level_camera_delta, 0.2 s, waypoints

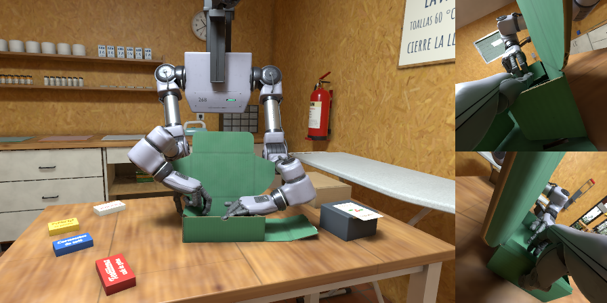R -97 324 789, 17 99 1, 98 -17 5, 50, tips 15 14 125, 23 79 125, 5 79 125, -11 40 66, -27 38 60. L 34 370 795, -48 87 8, 87 46 18, 0, tips 53 -98 84, 23 -78 125, 5 -68 125, -13 -67 121, -44 -122 86. Base. Camera 380, 0 17 98, 100 -2 0

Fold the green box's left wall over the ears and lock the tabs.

R500502502500500500497t500501500i500497500m500499500r500500500l500500500 L500508506502500500500t501500500i500500500m500500498r500499499l500500500
